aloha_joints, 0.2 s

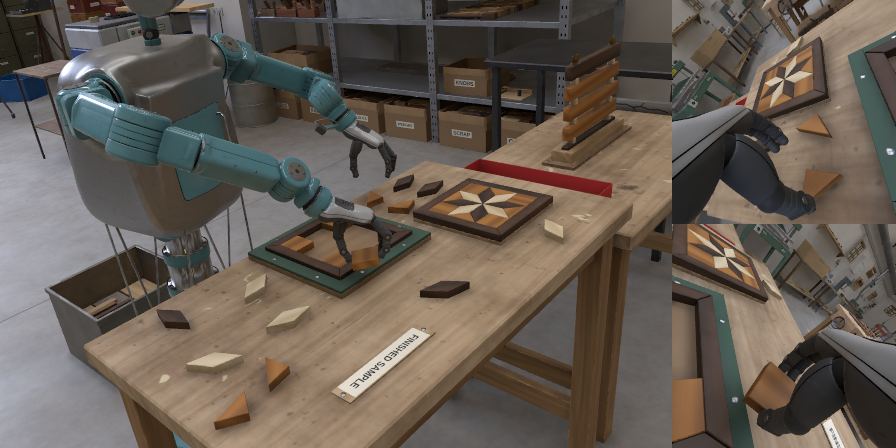R joints 99 31 -123 86 -130 25 -117, 608 -136 79, 12 5 -99, 89 43 13, 51, tips 15 14 124, 21 80 126, 4 80 125. L joints 47 53 -56 124 28 -88 73, 461 249 90, -1 0 -100, -97 -24 1, 69, tips 15 -5 125, 21 -89 125, 4 -89 125. Torso joints 340. Base. Camera 1106 -1129 687, -44 79 -43, 89 44 -12
[0.821, 0.931, -0.983, 2.169, 0.492, -1.528, 1.274, 0.72, 0.015, -0.005, 0.125, 0.021, -0.089, 0.125, 0.004, -0.089, 0.125, 1.734, 0.545, -2.150, 1.494, -2.275, 0.439, -2.046, 0.53, 0.015, 0.014, 0.124, 0.021, 0.080, 0.126, 0.004, 0.080, 0.125, 0.340, 0.000, 0.000, 0.000]

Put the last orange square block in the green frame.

[0.809, 0.944, -0.977, 2.166, 0.476, -1.527, 1.294, 0.71, 0.016, -0.005, 0.125, 0.021, -0.088, 0.125, 0.004, -0.089, 0.125, 1.820, 0.376, -2.341, 1.433, -2.126, 0.143, -2.192, 0.38, 0.015, 0.024, 0.123, 0.021, 0.074, 0.125, 0.004, 0.076, 0.124, 0.341, 0.000, 0.000, 0.000]
